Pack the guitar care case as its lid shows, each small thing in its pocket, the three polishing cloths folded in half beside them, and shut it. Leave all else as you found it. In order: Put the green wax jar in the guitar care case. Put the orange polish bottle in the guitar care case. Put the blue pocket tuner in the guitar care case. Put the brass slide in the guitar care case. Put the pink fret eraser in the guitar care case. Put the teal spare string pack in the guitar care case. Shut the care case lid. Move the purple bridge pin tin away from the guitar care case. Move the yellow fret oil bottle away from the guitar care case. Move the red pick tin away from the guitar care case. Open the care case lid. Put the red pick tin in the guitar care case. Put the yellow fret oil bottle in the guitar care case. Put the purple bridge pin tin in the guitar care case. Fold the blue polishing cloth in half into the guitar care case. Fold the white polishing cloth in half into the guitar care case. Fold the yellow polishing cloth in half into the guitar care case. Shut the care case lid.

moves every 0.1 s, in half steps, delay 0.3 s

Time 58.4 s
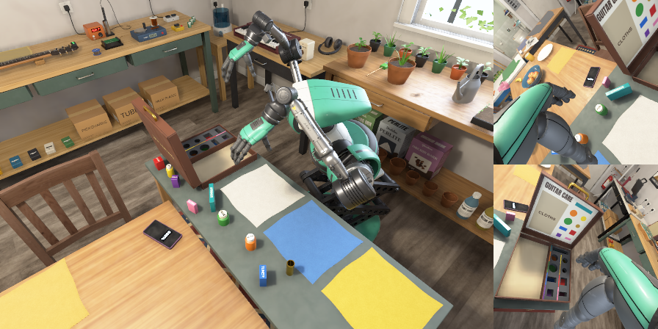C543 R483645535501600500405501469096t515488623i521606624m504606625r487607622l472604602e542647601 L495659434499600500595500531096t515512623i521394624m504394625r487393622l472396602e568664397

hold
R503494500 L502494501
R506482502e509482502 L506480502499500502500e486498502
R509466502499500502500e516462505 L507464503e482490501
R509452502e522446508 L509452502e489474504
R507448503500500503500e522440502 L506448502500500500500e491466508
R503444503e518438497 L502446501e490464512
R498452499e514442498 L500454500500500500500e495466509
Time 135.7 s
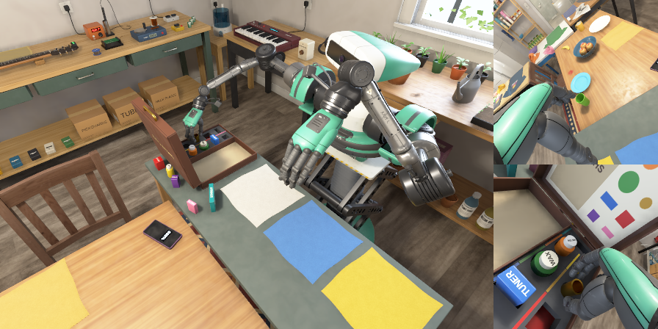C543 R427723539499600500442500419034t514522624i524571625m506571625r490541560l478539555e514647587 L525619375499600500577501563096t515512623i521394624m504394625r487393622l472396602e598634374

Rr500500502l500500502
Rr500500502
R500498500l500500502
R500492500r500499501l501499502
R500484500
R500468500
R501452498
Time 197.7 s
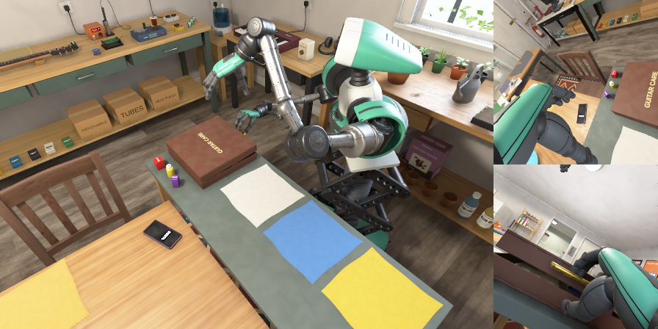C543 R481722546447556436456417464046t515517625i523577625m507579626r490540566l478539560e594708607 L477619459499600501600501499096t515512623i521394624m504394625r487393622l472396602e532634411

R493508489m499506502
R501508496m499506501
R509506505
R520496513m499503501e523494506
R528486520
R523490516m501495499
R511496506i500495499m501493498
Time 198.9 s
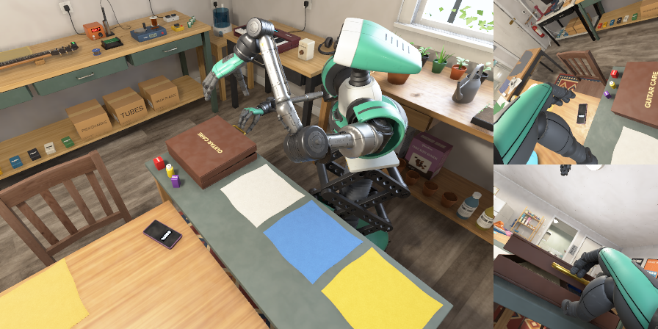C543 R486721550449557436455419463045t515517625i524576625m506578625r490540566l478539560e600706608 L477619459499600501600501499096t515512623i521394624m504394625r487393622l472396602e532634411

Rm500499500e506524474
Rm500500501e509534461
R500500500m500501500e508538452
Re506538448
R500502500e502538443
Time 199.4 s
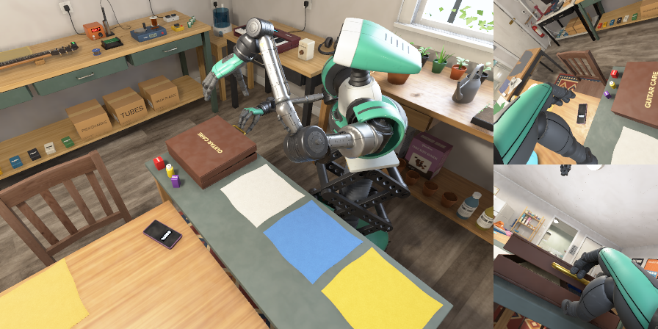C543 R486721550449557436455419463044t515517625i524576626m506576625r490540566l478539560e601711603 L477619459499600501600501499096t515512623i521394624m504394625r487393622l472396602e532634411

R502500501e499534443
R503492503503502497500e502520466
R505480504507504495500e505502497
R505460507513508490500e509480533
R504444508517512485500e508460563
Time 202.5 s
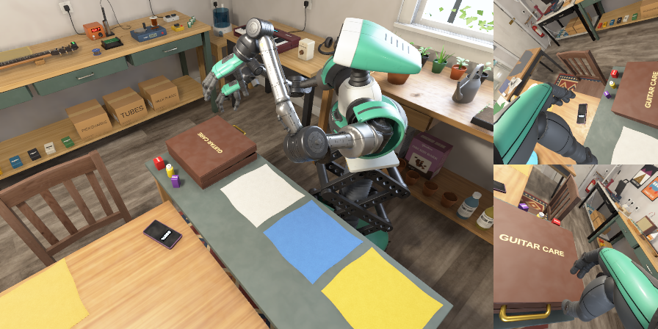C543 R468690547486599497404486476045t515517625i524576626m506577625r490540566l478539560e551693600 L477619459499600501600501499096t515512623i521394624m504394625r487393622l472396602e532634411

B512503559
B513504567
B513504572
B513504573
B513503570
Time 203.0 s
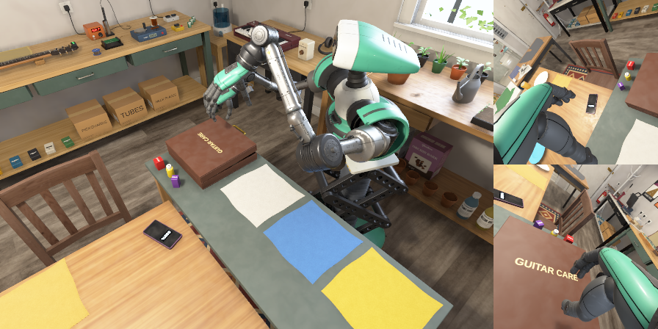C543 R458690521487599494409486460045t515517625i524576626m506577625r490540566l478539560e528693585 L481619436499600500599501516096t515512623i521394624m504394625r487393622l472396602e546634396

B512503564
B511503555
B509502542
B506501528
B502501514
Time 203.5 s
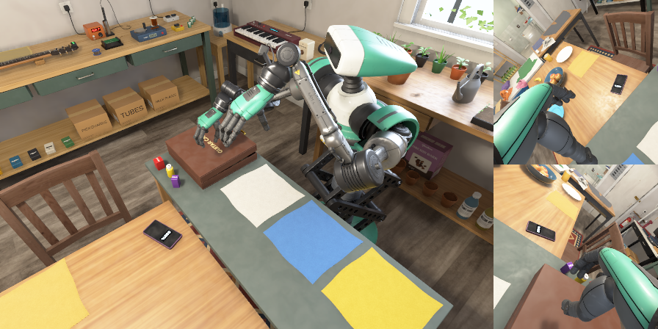C543 R451690479489599491423486438045t515517625i524576626m506577625r490540566l478539560e503693560 L495619402499600500591501541096t515512623i521394624m504394625r487393622l472396602e567634381

hold
R503498503500500500500
hold
hold
hold
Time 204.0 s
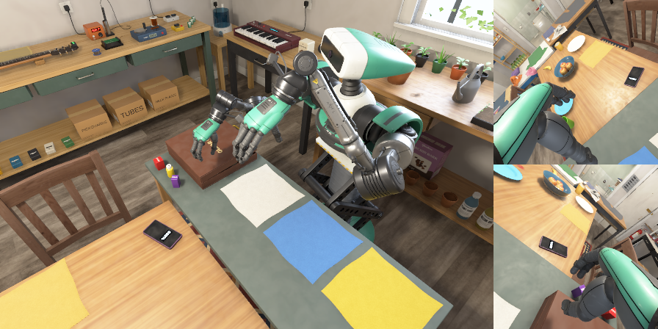C543 R451690467490599491427486433045t515517625i524576626m506577625r490540566l478539560e498693554 L501619394499600500588501547096t515512623i521394624m504394625r487393622l472396602e572634379

hold
hold
R493500502500504500500
R483504502501510498500
R469510503501520496500
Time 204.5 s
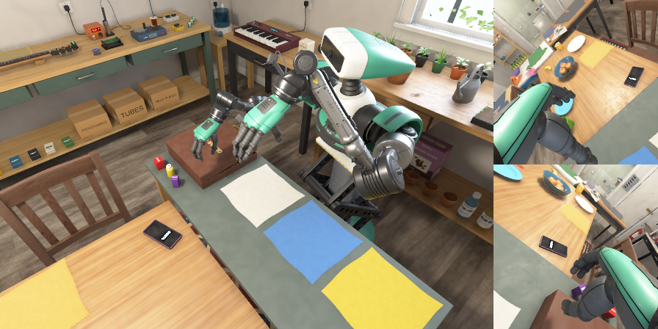C543 R451690467490599491427486433045t515517625i524576626m506577625r490540566l478539560e498693554 L500619394499600500588501547096t515512623i521394624m504394625r487393622l472396602e572634379

R456512503502530494500
R449514506502534494500
R448514507501534496500
R449514506501532496500
R449512506502532494500
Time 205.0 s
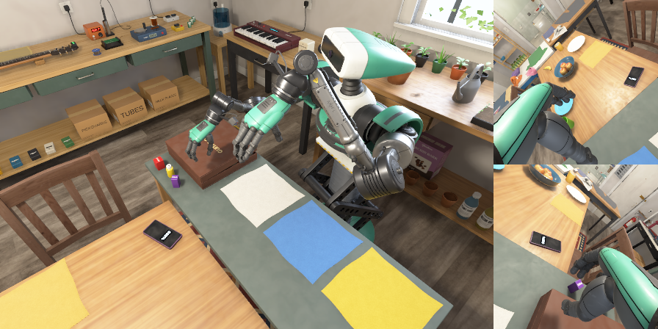C543 R443692468492599494416490446045t515517625i524576626m506577625r490540566l478539560e497692549 L500619394499600500588501547096t515512623i521394624m504394625r487393622l472396602e572634379

R449512506502534494500
R449514506503534497500
R449516506503532497500
R449518506501530496500
R452526505501528496500
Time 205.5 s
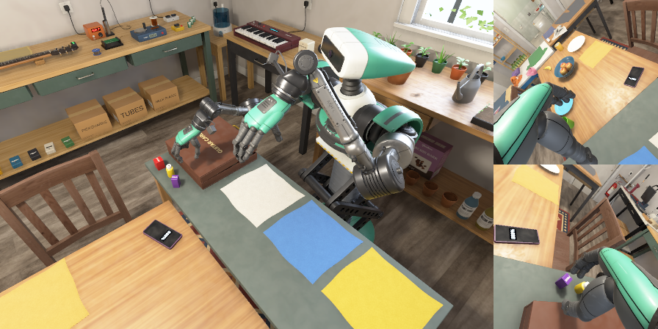C543 R429697470496600498403496475045t515517625i524576626m506577625r490540566l478539560e494689540 L500619394499600500588501547096t515512623i521394624m504394625r487393622l472396602e572634379

R456536503503522497500
R465544502501514498500
R473546502500508500500
R483536502
R490524500500502500500
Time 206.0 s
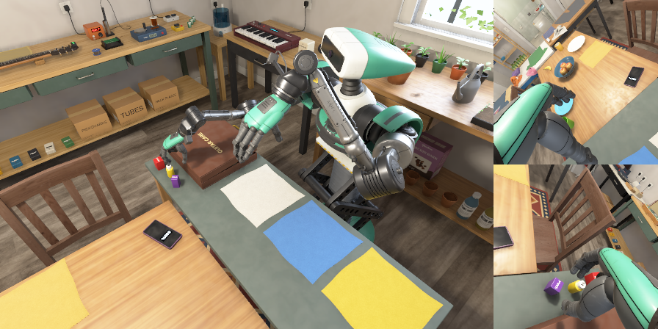C543 R416704471500600500400500499045t515517625i524576626m506577625r490540566l478539560e493686532 L500619394499600500588501547096t515512623i521394624m504394625r487393622l472396602e572634379

R496512499
hold
hold
hold
R502504501
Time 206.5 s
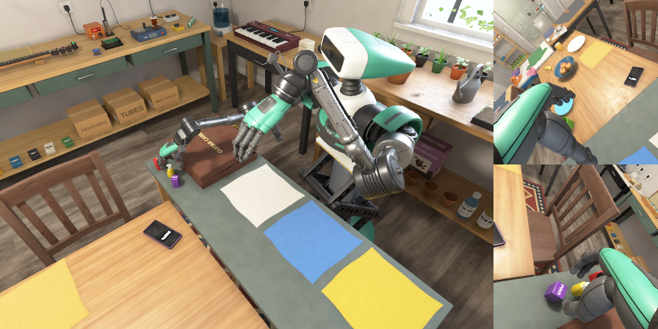C543 R413712472501600500400501502045t515517625i524576626m506577625r490540566l478539560e493687531 L500619394499600500588501547096t515512623i521394624m504394625r487393622l472396602e572634379

R500510500
R498522499
R500530497500500503500
R500534497
R498534499
R500532500
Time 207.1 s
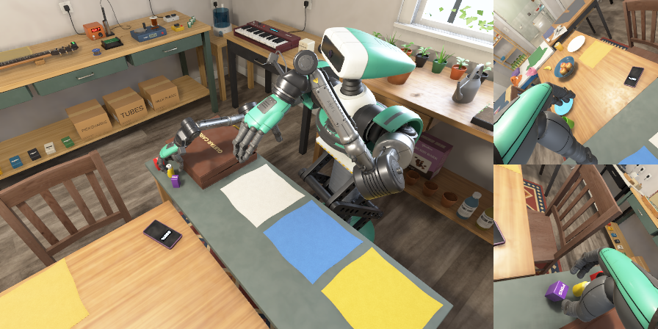C543 R413714471500600500400500502045t515517625i524576626m506577625r490540566l478539560e494688531 L501619394499600500588501547096t515512623i521394624m504394625r487393622l472396602e572634379

R501526498
R500518500
R500512500
hold
hold
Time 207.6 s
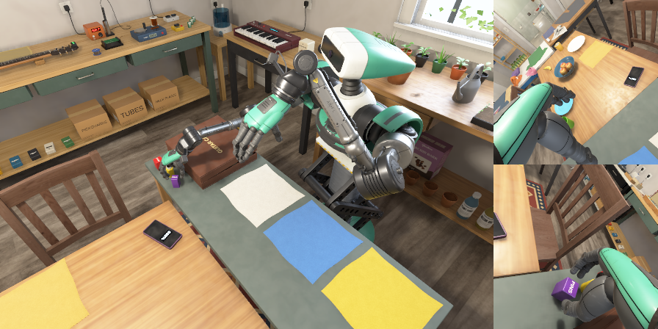C543 R413723471499600500400499502045t515517625i524576626m506577625r490540566l478539560e495691531 L500619394499600500588501547096t515512623i521394624m504394625r487393622l472396602e572634379

hold
Rt500505500i500495500m500495500
hold
Rt500505500i500495500
Rt500505500i500494500m500496500
Rt500505500i500494500m500496500
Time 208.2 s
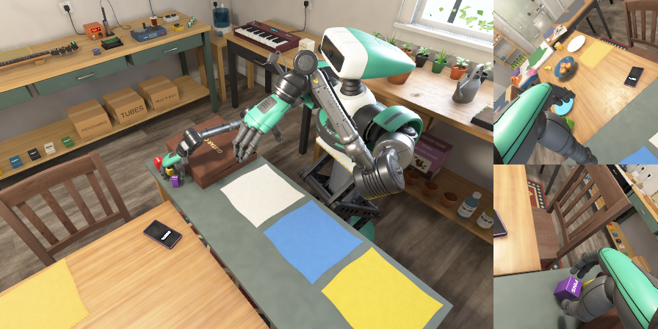C543 R413724471499600500400499502043t515518625i524575626m506576625r490540566l478539560e496692531 L500619394499600500588501547096t515512623i521394624m504394625r487393622l472396602e572634379

Rt500505500i500494500m500496500
Rt500505500i500494500m500496500
Rt500501500i500499500m500496501
Rm500496500
Rt500505499i500496499m500499500
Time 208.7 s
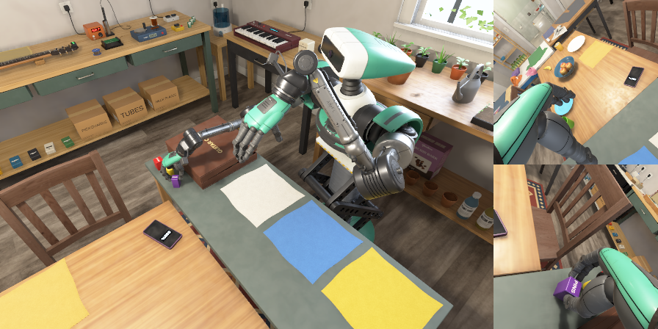C543 R413724471499600500400499502026t515525625i524566626m506568625r490540566l478539560e496692531 L500619394499600500588501547096t515512623i521394624m504394625r487393622l472396602e572634379

Rt501511497i499493498m500498498r500500499l500500499
Rt501516496i499491498m500496498r500500497l501500497
Rm500495498
Rr500500497l501501497
Rr500500497l501500498
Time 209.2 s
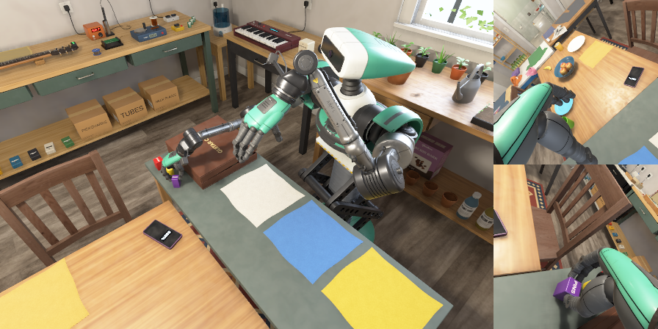C543 R413724471499600500400499502024t515526625i524565626m506566625r490540565l478539559e496692531 L500619394499600500588501547096t515512623i521394624m504394625r487393622l472396602e572634379

Rl500500498
Rt502514497r500500497l500500498
hold
Rm499494498r500501497l500501498
R500496500
R500488500
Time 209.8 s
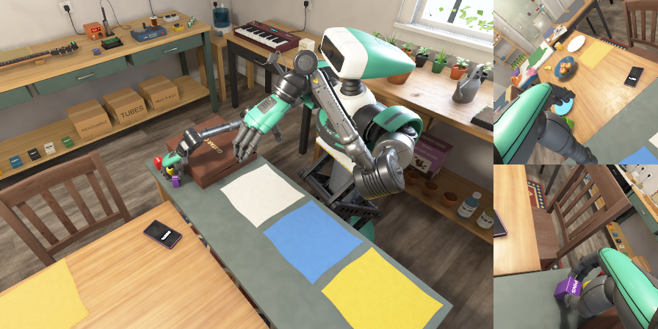C543 R413724471499600500400499502023t514527625i524565626m507566625r491540559l479540554e496692531 L500619394499600500588501547096t515512623i521394624m504394625r487393622l472396602e572634379

R503474500t503514496r499501499l500501498
R504460498
R511450493500498500500e490482502
R521446483500494500500m500495498r500501499
R534454474500490500500
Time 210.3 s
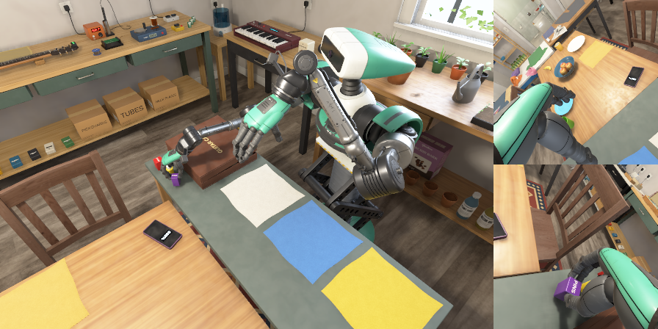C543 R413719471499600500400499502023t515527625i524565626m506566625r490541557l478541551e495691531 L500619394499600500588501547096t515512623i521394624m504394625r487393622l472396602e572634379

R550472460498486499500
R561486449500482497500
R568496444501480498500
R571500444500480500500
R572502442500478500500
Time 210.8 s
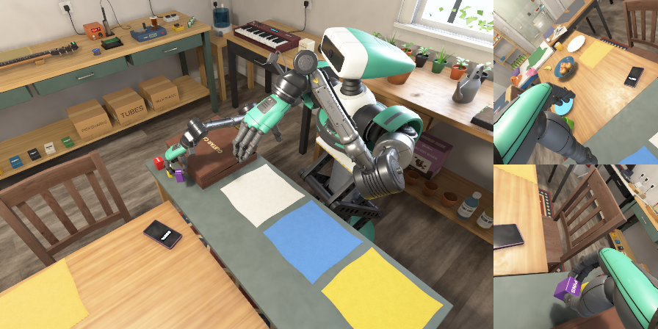C543 R423710462500600500400500491023t515527624i524565626m506566625r490542556l478542551e495690530 L500619394499600500588501547096t515512623i521394624m504394625r487393622l472396602e572634379

R572502442501478498500
R572502442501478498500
R572502442500478500500e508508481
R572502442498480499500e508506481
R570502441498480499500
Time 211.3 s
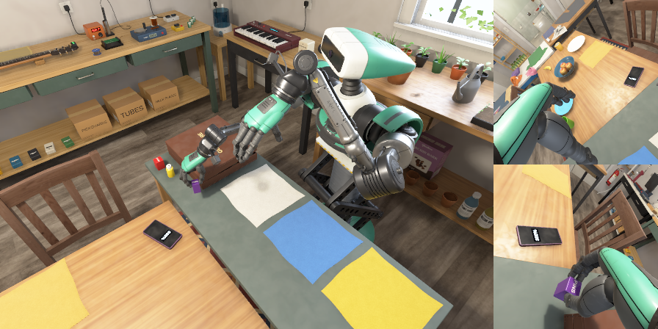C543 R441710448500600500403500474023t515527624i524565626m506566625r490542556l478542551e497694527 L500619394499600500588501547096t515512623i521394624m504394625r487393622l472396602e572634379

R572502442500478500500t501514496i498491497r500501500
R572502442500478500500
R572502442501478498500e504494473
R569504443501480498500e498486478
R567508446498480499500e502492476
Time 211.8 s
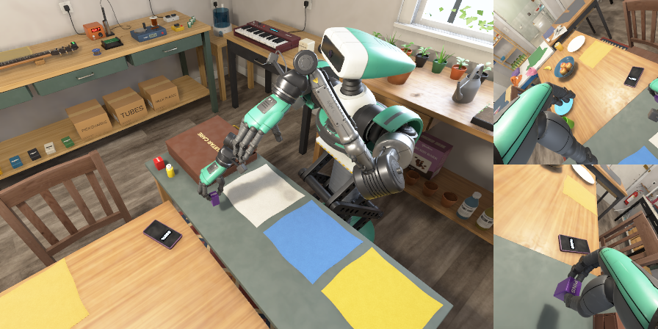C543 R462711431500600500412500453023t515527624i524564626m506566625r490543556l478542551e501696519 L500619394499600500588501547096t515512623i521394624m504394625r487393622l472396602e572634379

R556518455498484499500
R543528465500488500500
R529534477500492500500
R516536487498494499500
R508530493
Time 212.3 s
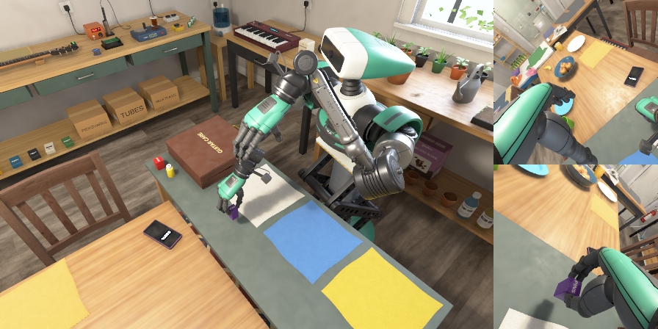C543 R478714419500600500420500440023t515527624i523564626m506566625r490543556l478542551e502695514 L500619394499600500588501547096t515512623i521394624m504394625r487393622l472396602e572634379

R503520497
R501512498
hold
hold
hold
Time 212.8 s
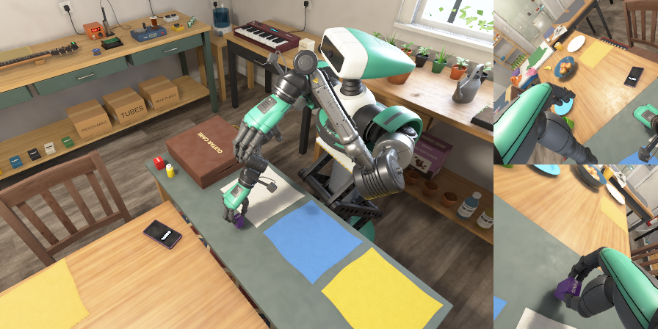C543 R481722416501600500422501438023t515527624i523564626m506566625r490543556l478542551e505698513 L500619394499600500588501547096t515512623i521394624m504394625r487393622l472396602e572634379

R499500502
R500504500
R502508501
R502508501
R500508500
R500508500
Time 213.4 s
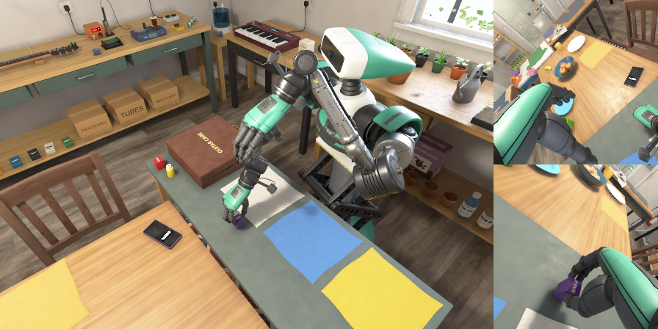C543 R481723416501600500422500438023t515527624i523564626m506566625r490543556l478542551e505699513 L500619394499600500588501547096t515512623i521394624m504394625r487393622l472396602e572634379

R500506500
R500498500
hold
hold
hold
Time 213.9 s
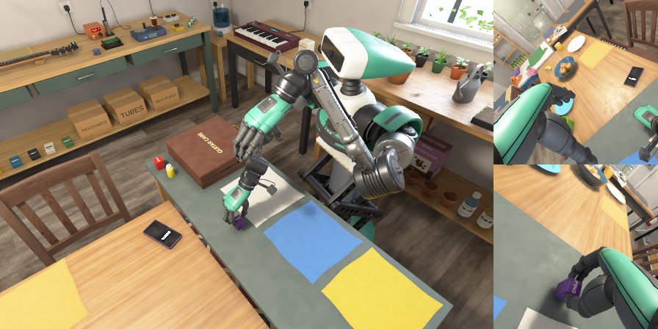C543 R481724416501600500422500438023t514527624i523564625m506566625r490543556l478542551e505699513 L501619394499600500588501547096t515512623i521394624m504394625r487393622l472396602e572634379

R502500501
hold
Rt501511498i500494499m500496499
Rt500504500i500498500m500499500
Rt500499500i500501500m500501500
Rt500499500m500501500
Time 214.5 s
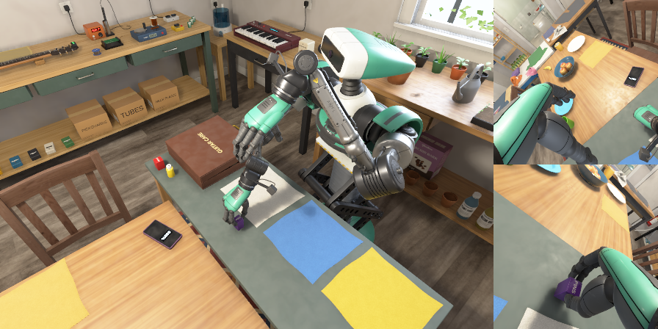C543 R481724416501600500422500438023t514526624i523564625m506566625r490543556l478542551e505699513 L501619394499600500588501547096t515512623i521394624m504394625r487393622l472396602e572634379

Rt500498500i500502500m500502500
Rt500498500i500502500m500503500
Rt500495500i500507500m500506500r500499501l500499501
Rt501493500i500510500m500508500r500498504
Rr500499503l500498505
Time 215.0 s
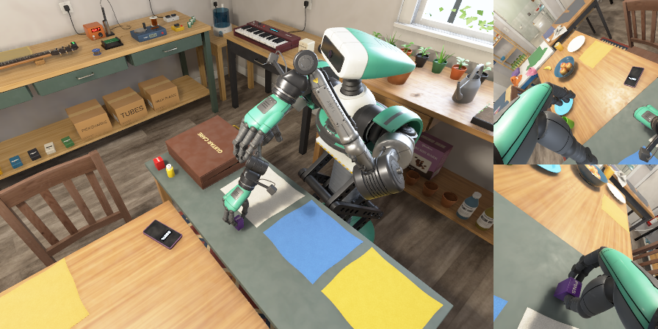C543 R481724416501600500422500438028t514524625i524566626m506568625r490543556l478542551e505699513 L500619394499600500588501547096t515512623i521394624m504394625r487393622l472396602e572634379

Rm500504500r500499507l501499504
Rl501498504
Rl501500504
Rr500500502l500500504
Rr500500502l500500502
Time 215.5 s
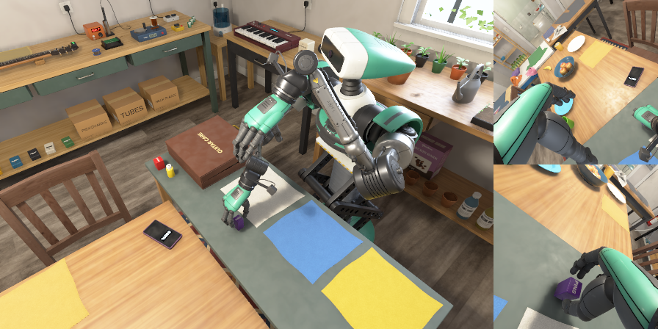C543 R481724416501600500422500438044t515517625i524576626m506576625r490541560l478540555e505699513 L500619394499600500588501547096t515512623i521394624m504394625r487393622l472396602e572634379

Rl500500501
hold
hold
R500490500
R502480501
R500462503
